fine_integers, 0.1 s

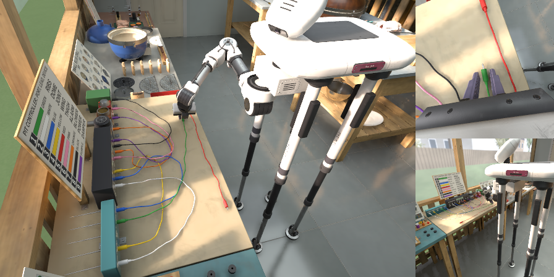R 524 -241 26, -5 -49 -87, -99 11 -1, 23. Base. Camera 766 849 882, -25 -70 -67, -96 29 5
52448,-24066,2597,18166,-20244,4856,2328,0,0,0

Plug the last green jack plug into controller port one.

52539,-24028,1696,18173,-20243,4866,2328,13,2,-1
